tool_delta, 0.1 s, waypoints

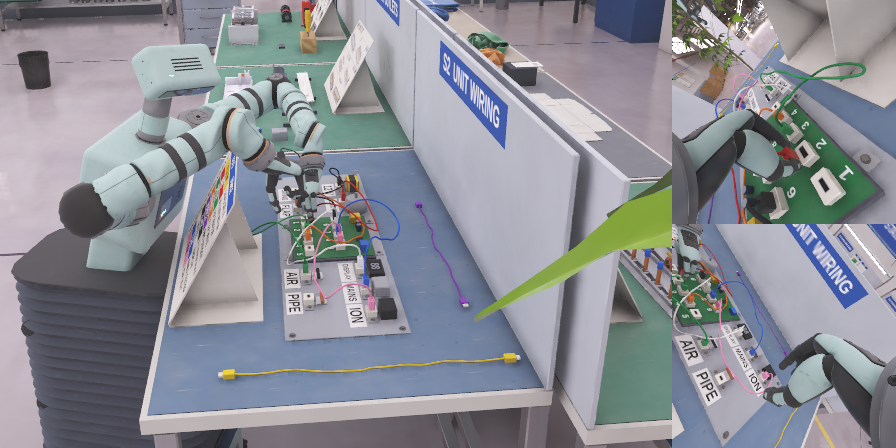R -101 606 1411, 4 100 1, 90 -4 42, 19, tips 13 17 105, 13 61 105, 5 36 62. L -79 807 1813, 0 100 0, -9 1 100, 8, tips 12 -24 104, 13 -53 105, 5 -38 54. Base. Camera 1660, -1 42 91, 100 2 0

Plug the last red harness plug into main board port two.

R500500500500500500501t500500500i500500500m500500499 L501500493499500500492t501494499i501506498m500500500 B500500500
